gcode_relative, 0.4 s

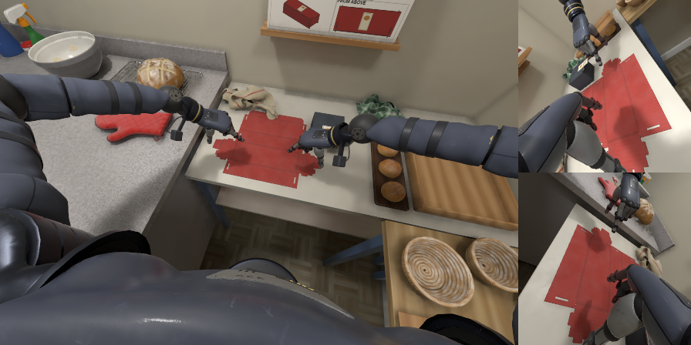R 527 -49 85, 5 2 -100, 28 96 3, 72, tips 15 -12 123, 15 106 124, 6 43 75, -10 40 66, -22 39 60. L 530 236 92, 15 -6 -99, -24 97 -9, 72, tips 15 12 123, 15 -106 124, 6 -44 74, -10 -40 66, -21 -39 60. Base. Camera 115 16 635, 49 12 -86, 23 -97 0

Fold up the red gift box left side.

T1 G91 G1 X1.9 Y3.8 Z-33.8 A-6.0 B4.0 C12.6 S71.4
T2 G91 G1 X0.9 Y-3.3 Z-39.5 A8.0 B8.1 C-11.0 S71.9
